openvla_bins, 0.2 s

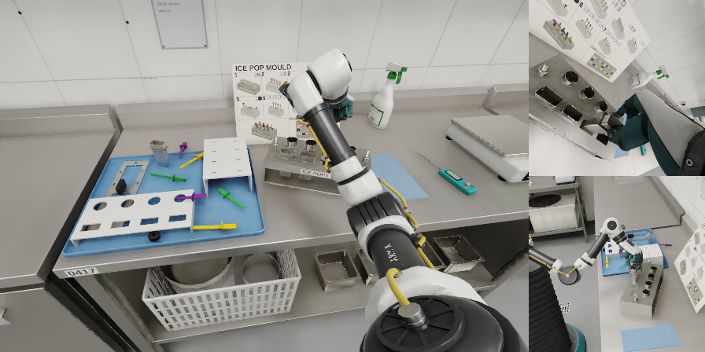R 191 -121 715, 24 78 58, 25 -62 74, 10, tips 15 29 124, 15 63 125, 7 45 63, -10 43 56, -22 42 51. Base. Head -38 39. Camera 1468, 2 -76 -65

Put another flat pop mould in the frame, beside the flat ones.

130 135 134 128 127 128 0 128 128 128 128 128 128 128 128 128 128 128 128 128 128 128 128 128 128 128 128
